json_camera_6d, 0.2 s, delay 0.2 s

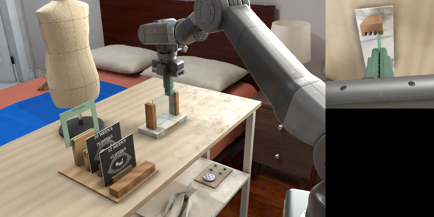R 22 -60 1243, 4 91 42, 79 22 -57, 1. Camera 1374, -4 -91 -42
{"arm": {"position": [0.022, -0.060, 1.243], "rotation": [0.614, -0.352, 0.706, 0.788, 0.225, -0.573], "gripper": 0.001}}

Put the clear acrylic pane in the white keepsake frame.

{"arm": {"position": [0.022, -0.060, 1.244], "rotation": [0.614, -0.351, 0.706, 0.788, 0.223, -0.574], "gripper": 0.026}}
